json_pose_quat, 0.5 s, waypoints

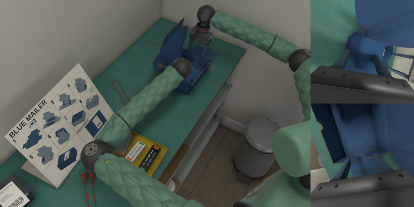R 867 -397 92, -4 18 -98, 94 34 3, 71. L 802 -193 92, 53 -35 -78, 29 -79 54, 70. Base. Camera 36 543 1127, 50 -40 -77, -62 -79 1
{"right": {"position": [0.867, -0.397, 0.092], "rotation": [0.070, -0.571, -0.815, -0.064], "gripper": 0.071}, "left": {"position": [0.802, -0.193, 0.092], "rotation": [0.243, 0.917, 0.217, 0.229], "gripper": 0.070}, "base": [0.000, 0.000, 0.000]}

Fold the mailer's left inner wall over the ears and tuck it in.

{"right": {"position": [0.864, -0.395, 0.075], "rotation": [0.077, -0.572, -0.815, -0.055], "gripper": 0.034}, "left": {"position": [0.803, -0.194, 0.092], "rotation": [0.241, 0.918, 0.217, 0.228]}}
